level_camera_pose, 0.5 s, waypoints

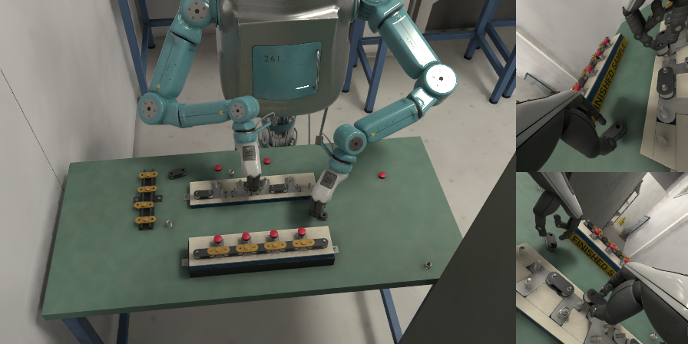R -20 1106 855, 0 100 0, 8 0 -100, 4, tips 15 34 124, 16 60 125, 6 44 64. L 164 1134 790, 0 100 0, 52 0 85, 16, tips 15 -25 124, 15 -69 125, 6 -44 75. Base. Camera 1170, 0 78 63, 100 1 0
R495777464500600500508500400004t500500500i500500500m500500500 L541784448500600500552500585016t500500500i500500500m500500500 B500500500

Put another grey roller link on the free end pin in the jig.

R495778465501600499507498400000t501509498i502491497 L541788447500600500552500585017
